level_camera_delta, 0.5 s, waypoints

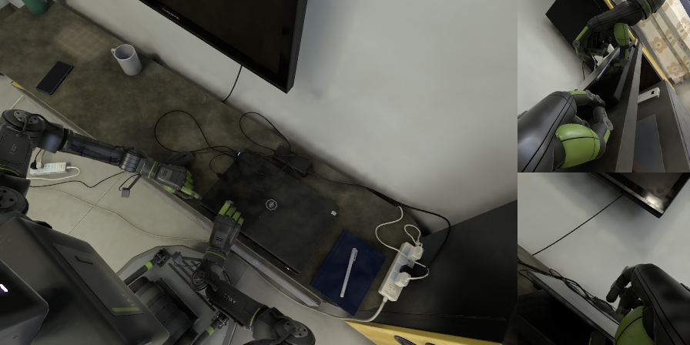R -85 972 265, 25 67 70, 21 -75 63, 23, tips 19 21 105, 17 74 108, 6 44 74, -10 40 66, -21 39 59. L -229 1040 348, 48 86 -17, -82 51 26, 0, tips 33 -78 95, 28 -110 121, 5 -40 64, -10 -38 58, -22 -37 55. Camera 1029, 0 93 38, 100 0 0

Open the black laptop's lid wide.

R497477505500500501486t502501496i500500500m500500500r500500500l500500500 L501505497502500503500t500500500i501508503m500500500r500500500l500500501
